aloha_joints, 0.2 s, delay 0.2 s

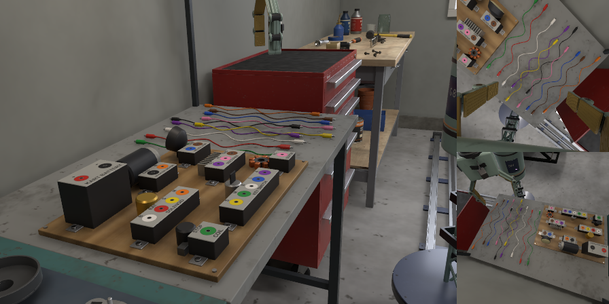R joints 13 32 118 -2 30 -12, 667 -150 244, -1 -1 -100, 0 -100 1, 176. Torso joints 260. Base. Camera 954 1090 397, -12 -93 -34, -99 14 -5
[0.226, 0.556, 2.060, -0.028, 0.530, -0.204, 1.00, 0.260, 0.000, 0.000, 0.000]

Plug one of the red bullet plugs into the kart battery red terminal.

[0.234, 0.553, 2.065, -0.001, 0.523, -0.232, 1.00, 0.260, 0.004, 0.006, 0.056]
